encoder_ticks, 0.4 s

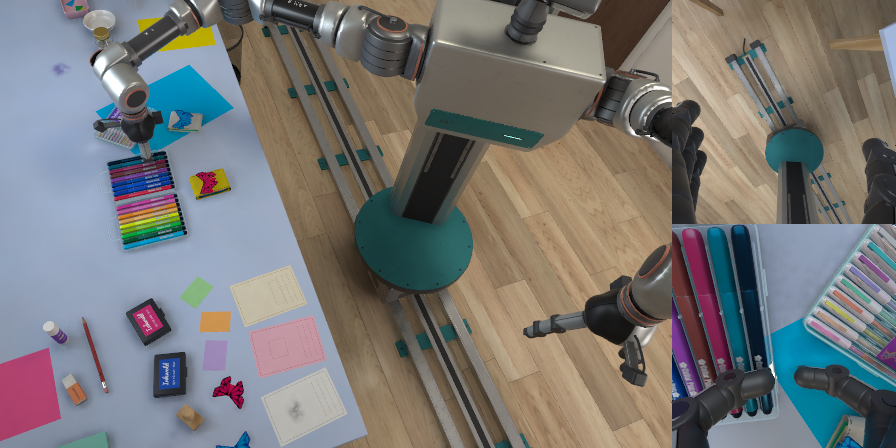R joints 98 109 -111 72 -92 78 -67, 244 -797 12, -6 -4 -100, -85 -52 7, 14, tips 0 -16 129, 23 103 129, 0 15 131, -23 101 130. L joints 123 12 -122 45 -51 98 -63, 661 130 367, 0 0 -100, 0 -100 0, 126, tips 0 76 145, 23 -74 147, 0 -74 147, -23 -74 147. Torso joints 570. Base. Camera 1004 -278 1115, -52 0 -86, -19 98 11
3167,3284,784,2862,999,2938,1282,14,0,-16,129,23,103,129,0,15,131,-23,101,130,3450,2182,663,2559,1467,3161,1327,126,0,76,145,23,-74,147,0,-74,147,-23,-74,147,570,0,0,2048

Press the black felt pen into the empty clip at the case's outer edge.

3157,3289,818,2871,988,2964,1285,19,0,-21,134,23,103,129,0,15,131,-23,103,129,3450,2183,663,2560,1467,3161,1327,126,0,76,145,23,-74,147,0,-74,147,-23,-74,147,570,0,0,2048
